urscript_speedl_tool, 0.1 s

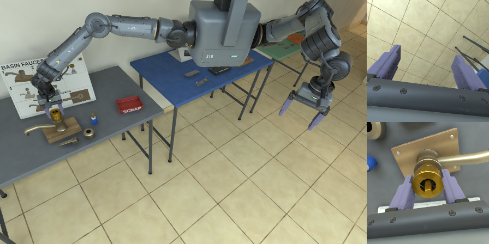R -567 857 834, -1 100 0, -83 0 -56, 49. L 448 499 548, -8 100 -2, -85 -6 52, 94. Base. Camera 993, 8 71 70, 99 -11 0

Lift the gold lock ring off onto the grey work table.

speedl(in_tool([0.000, -0.003, -0.119, 0.00, 0.00, 0.00]), a=5) # right
rq_move(148) # right
speedl(in_tool([0.000, 0.000, 0.000, 0.00, 0.00, 0.00]), a=5) # left
rq_move(0) # left
set_base([0.000, 0.000, 0.00])
